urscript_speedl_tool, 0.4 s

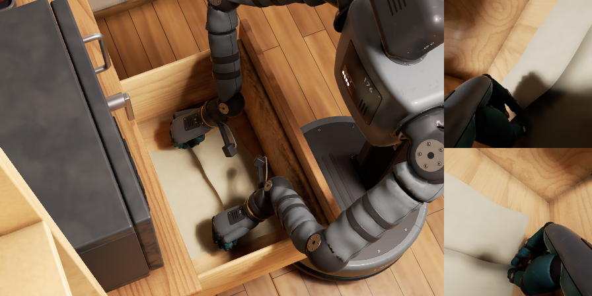R -62 1691 673, -1 100 5, -99 0 -17, 0, tips 15 38 124, 16 55 125, 6 43 73, -10 41 64, -21 39 58. L 37 1691 438, 1 96 -26, 98 4 18, 0, tips 15 -36 123, 16 -59 125, 6 -44 73, -10 -40 65, -21 -39 58. Camera 2126, 1 93 37, 100 -1 0

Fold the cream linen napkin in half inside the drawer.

speedl(in_tool([0.000, 0.000, 0.000, 0.00, 0.00, 0.00]), a=5) # right
rq_move(255) # right
set_thumb([0.000, 0.000, 0.000]) # right
set_index([0.000, 0.000, 0.000]) # right
set_middle([0.000, 0.000, 0.000]) # right
set_ring([0.000, 0.000, 0.000]) # right
set_little([0.000, 0.000, 0.000]) # right
speedl(in_tool([0.000, 0.000, 0.000, 0.00, 0.00, 0.00]), a=5) # left
rq_move(217) # left
set_thumb([0.001, 0.009, 0.001]) # left
set_index([0.001, 0.004, -0.001]) # left
set_middle([0.000, 0.000, 0.000]) # left
set_ring([0.000, 0.002, 0.003]) # left
set_little([0.000, 0.000, 0.000]) # left
